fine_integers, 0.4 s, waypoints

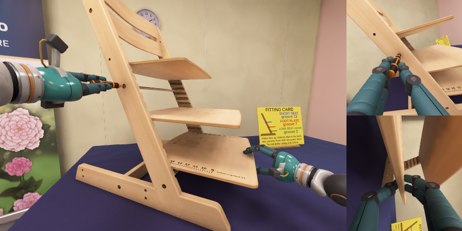R 685 -325 151, 90 44 2, -1 -2 100, 3, tips 0 -16 145, 12 5 145, -12 5 145. L 581 137 386, 90 -43 3, -39 -86 -32, 7, tips 0 -6 150, 12 -32 158, -12 -28 158. Base. Head -4 8. Camera 200 -7 362, 99 -7 -13, -7 -100 0
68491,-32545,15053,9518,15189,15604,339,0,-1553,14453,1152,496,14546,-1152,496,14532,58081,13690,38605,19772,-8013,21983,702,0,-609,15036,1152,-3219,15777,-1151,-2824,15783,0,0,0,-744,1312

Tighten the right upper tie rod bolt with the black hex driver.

68548,-32526,15051,9526,15194,15610,0,0,1460,12748,1152,-1755,13224,-1151,-1835,13185,58409,13537,38576,19687,-9257,22591,0,0,-6089,9944,1152,2997,13581,-1151,3001,13676,3,1,-1,-744,1303
